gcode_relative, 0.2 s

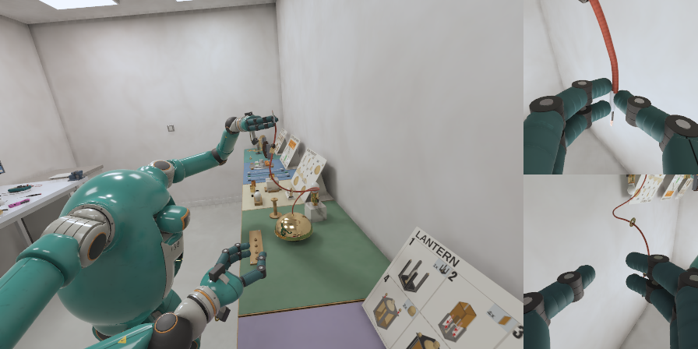R 421 -263 298, 57 82 -1, -82 57 1, 28, tips 0 -23 146, 12 22 147, -12 22 147. L 519 80 572, 63 -77 8, 77 63 12, 1, tips 0 11 145, 12 -7 147, -12 -7 146. Base. Camera 453 -738 643, 1 95 -30, 99 -5 -10

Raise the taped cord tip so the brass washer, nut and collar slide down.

T1 G91 G1 X0.0 Y0.0 Z0.0 A0.0 B0.0 C0.0 S28.2
T2 G91 G1 X1.7 Y17.8 Z34.6 A1.4 B0.5 C2.9 S0.0
